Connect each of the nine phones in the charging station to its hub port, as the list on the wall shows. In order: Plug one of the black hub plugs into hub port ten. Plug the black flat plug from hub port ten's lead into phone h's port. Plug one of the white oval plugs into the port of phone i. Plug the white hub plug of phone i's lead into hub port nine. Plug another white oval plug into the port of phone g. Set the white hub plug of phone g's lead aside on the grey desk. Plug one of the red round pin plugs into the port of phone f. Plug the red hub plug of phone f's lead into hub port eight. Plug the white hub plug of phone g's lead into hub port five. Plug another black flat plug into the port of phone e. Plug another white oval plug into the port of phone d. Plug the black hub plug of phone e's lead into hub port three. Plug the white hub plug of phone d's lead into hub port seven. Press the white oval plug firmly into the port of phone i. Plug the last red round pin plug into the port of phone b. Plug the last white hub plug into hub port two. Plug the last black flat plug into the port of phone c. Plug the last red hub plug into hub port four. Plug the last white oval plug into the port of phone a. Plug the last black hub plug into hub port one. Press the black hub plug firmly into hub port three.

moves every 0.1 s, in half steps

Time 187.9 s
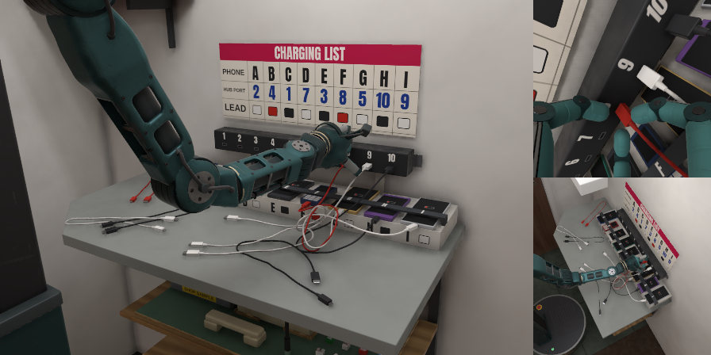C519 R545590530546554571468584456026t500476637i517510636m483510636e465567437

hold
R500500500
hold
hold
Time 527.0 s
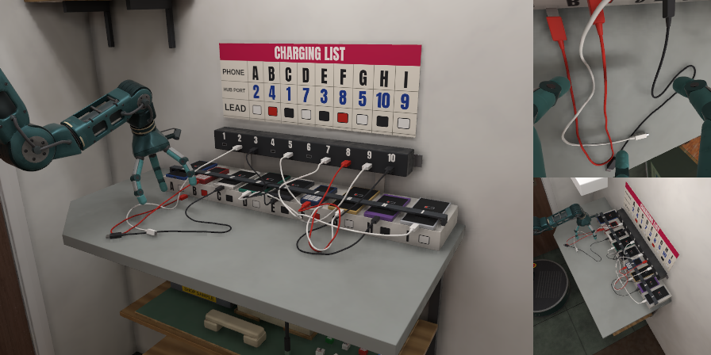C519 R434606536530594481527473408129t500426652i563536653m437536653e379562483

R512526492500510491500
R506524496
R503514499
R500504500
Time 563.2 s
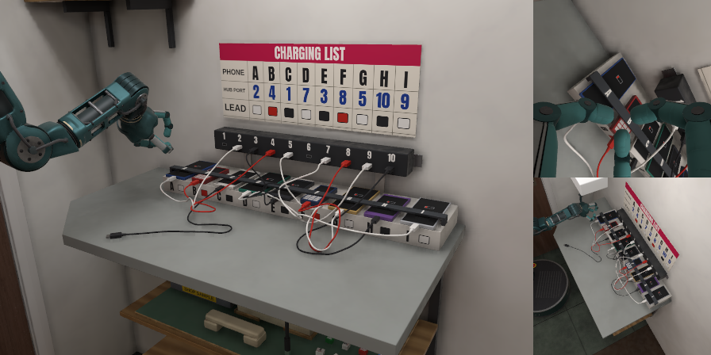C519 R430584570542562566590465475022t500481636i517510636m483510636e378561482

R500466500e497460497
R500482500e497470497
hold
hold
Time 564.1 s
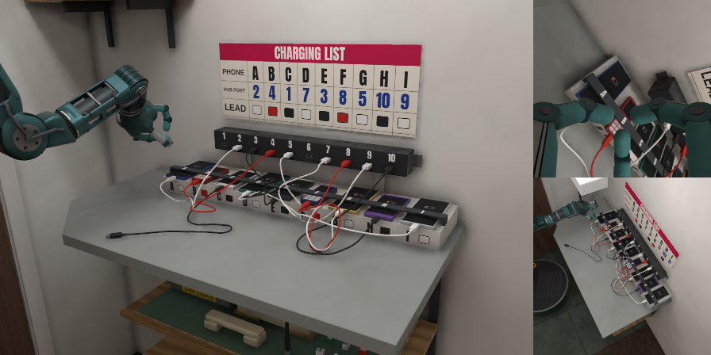C519 R430581570541562567591463478022t500481636i517510636m483510636e378555481

R494524478491464481500
R493530471488454473500
R491532466486446472500
R491534461486442472500
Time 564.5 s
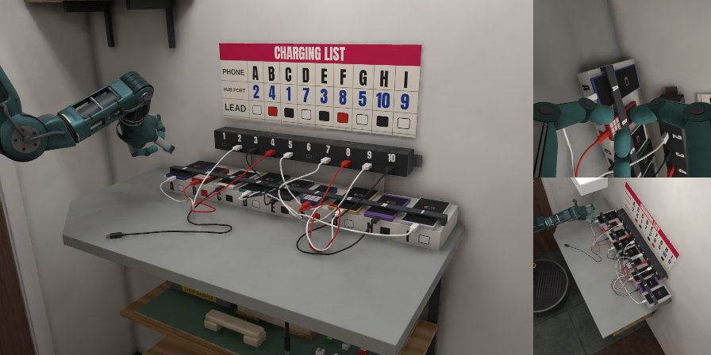C519 R428586565531561573586449506022t500481636i517510636m483510636e378555480

R493534462486442472500
R491534461485440474500
R491532461487438475500
R492530459487440475500
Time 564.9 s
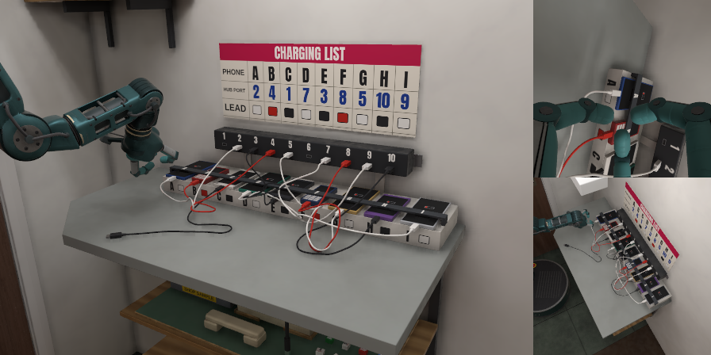C519 R425594555507565576558435550022t500481636i517510636m483510636e381555479

R492528459487440475500
R492526459486438477500
R492526457485436480500
R495524456484436482500
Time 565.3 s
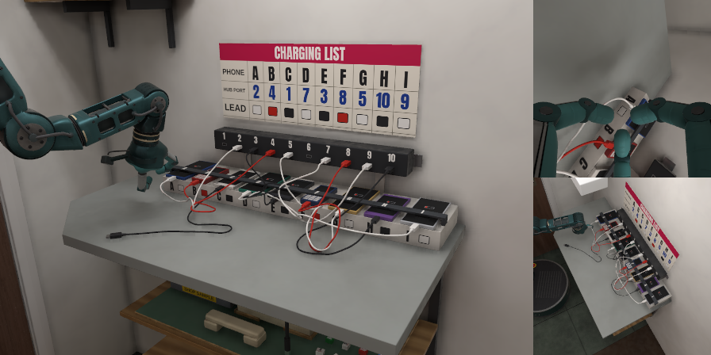C519 R423601546485573567517435574022t500481636i517510636m483510636e383554480

R495524452482438486500
R496522450479438489500
R495520447475438491500
R493516447473438497500
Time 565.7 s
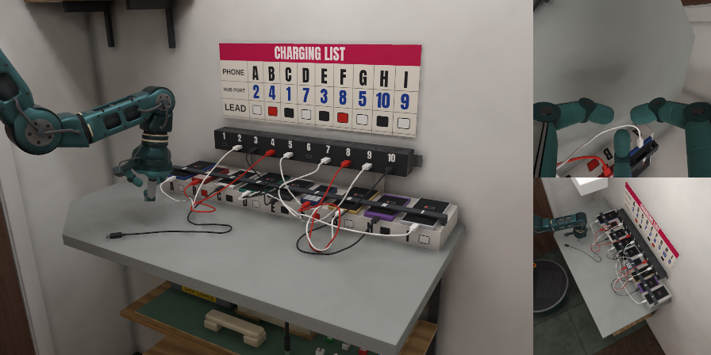C519 R422606534465583543474447581022t500481636i517510636m483510636e385553483

R490516448467440501500
R488514449464444502500
R487512455466452503500
R486510463468462503500
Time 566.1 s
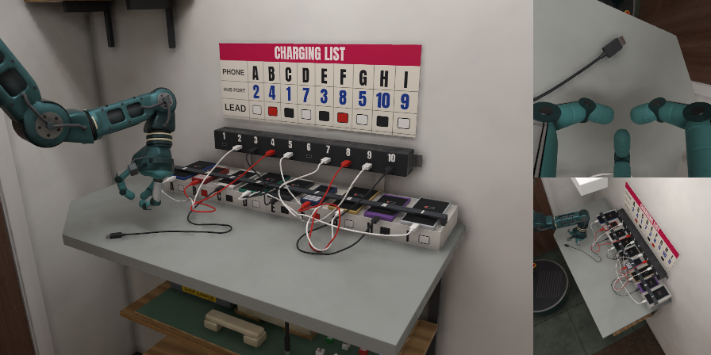C519 R419609522453588504442466574022t500481636i517510636m483510636e387551488

R486506472475472502500
R490504478481482503500
R495504487488490501500
hold
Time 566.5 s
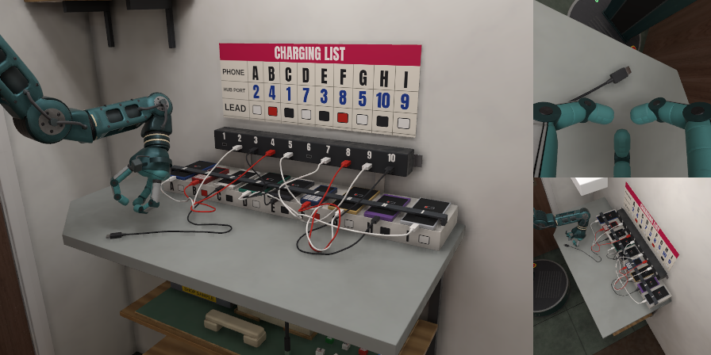C519 R417610516452586484432475569022t500481636i517510636m483510636e387550490

hold
hold
R491504492t500497500i502501500m499501500
R480510480501502498500
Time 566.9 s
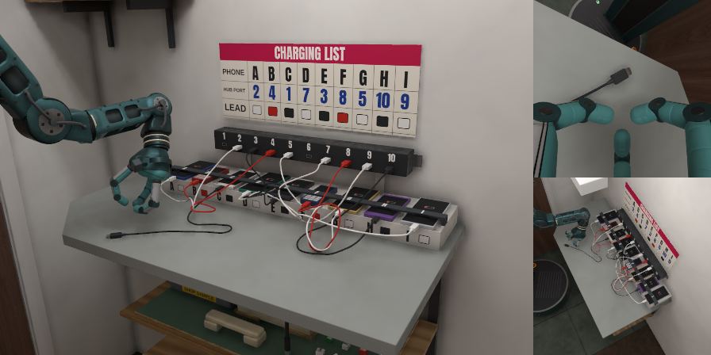C519 R416611516453587484432475569023t500481636i517510636m483510636e386550490

R472516468500506500500t500498500
R470522465502510501500
R472530468502512501500
R477532472500514500500
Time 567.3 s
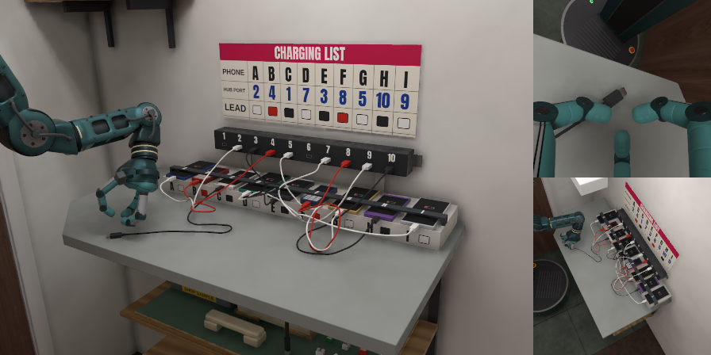C519 R410615509452587488436475573026t500478636i518511636m482511636e380554483

R485534480500510500500
R491532490
R497526497
R498518499t500503500i498499500m502499500
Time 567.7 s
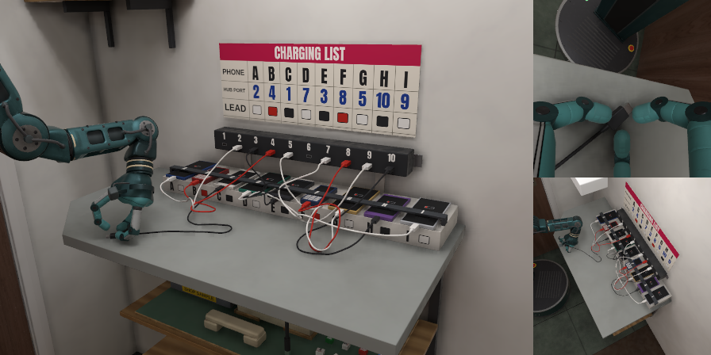C519 R408622506451587490439475575026t500478636i518511636m482511636e378555481

R500508500t500505500i496498500m504498500
hold
Rt500504500i496498500m504498500
Rt500499500i496498500m500500501
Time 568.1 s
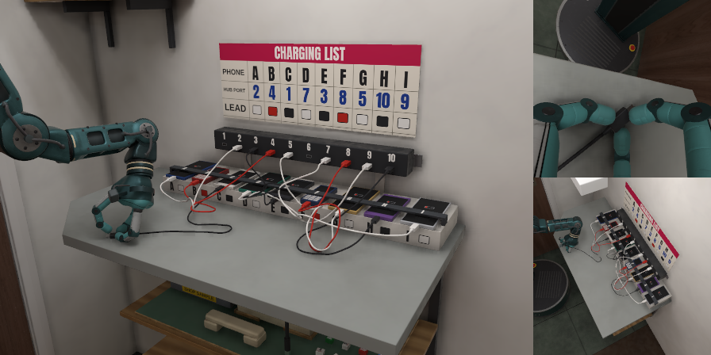C519 R408623506452587490439475575019t500483636i515509636m484509636e378555481

Ri496498500
Ri496498500m499500500
Ri496498500
Ri496498500
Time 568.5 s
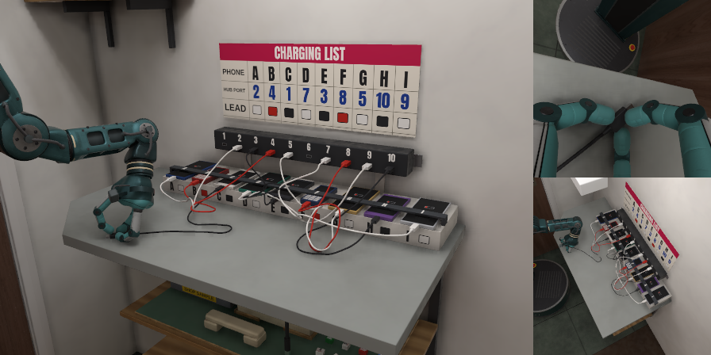C519 R408623506452587490439475575016t500482636i511506636m485509636e378555481

Ri496498500
Ri496498500
Ri496498500
Rt500501500i499500499m501500500
Rt500504498i495497496m505497497
Rt500508496i491495493m510494494
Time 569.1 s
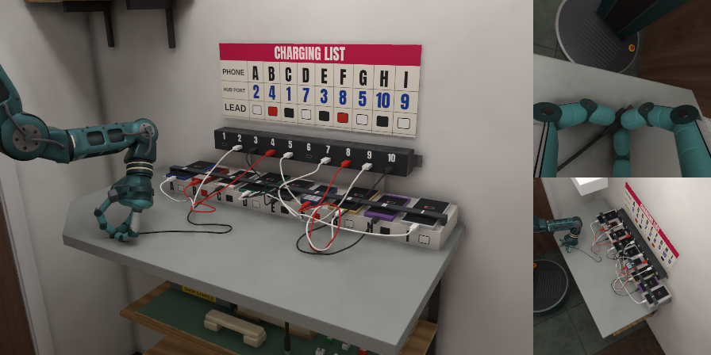C519 R408623506451587490439475575011t500482636i506503634m485509636e378555481

Rt500509495i489494492m512493492
hold
Rt500510494
Ri499499500
hold
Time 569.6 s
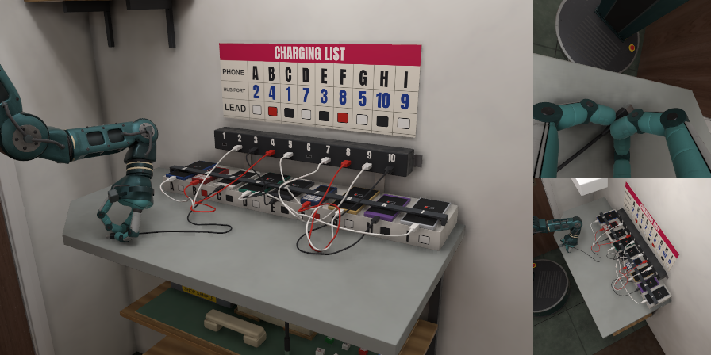C519 R408623506451587490439475575009t500483636i497498629m485509636e378555481

hold
hold
R500498500t500513491i496498496m516491487
R502490501500502500500m517490486
R509476508506502496500t500512492i498499497m516491488
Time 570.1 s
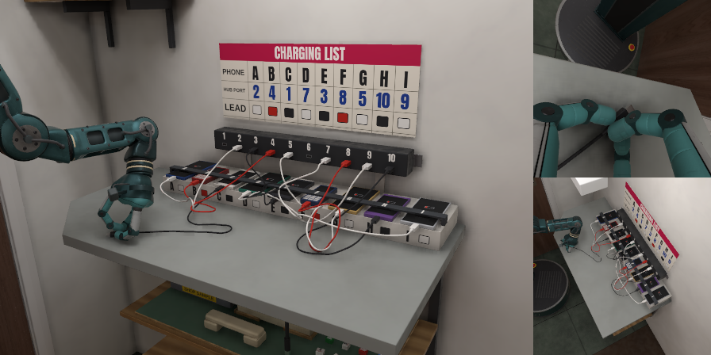C519 R408622506451587490440475576011t500483636i494497626m485509636e378555480

R519462517515504491500t500508495i504502504m511494493
R532452527523512486500t500506496i507504506m509495494
R544446539532522486500t500507495i505503505m510494493
R548452550537530490500t500506496m509495494
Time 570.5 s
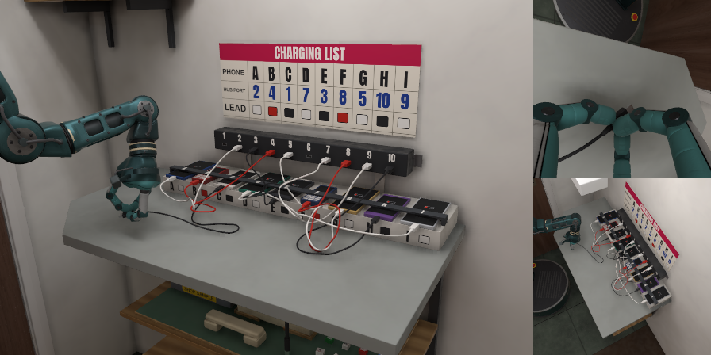C519 R415612513460591510444467576007t500483636i499499630m485509636e378556478

R548462554537538495500
R544470554533544499500
R538472554531548505500
R533474554527550508500
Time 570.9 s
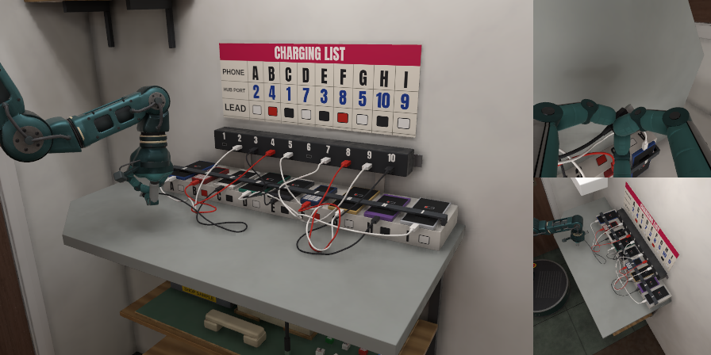C519 R425604527471583547473446579007t500483636i499500631m485509636e382555478

R531474553524550510500
R530472552521552511500
R530472552519552512500
R533472554515552515500
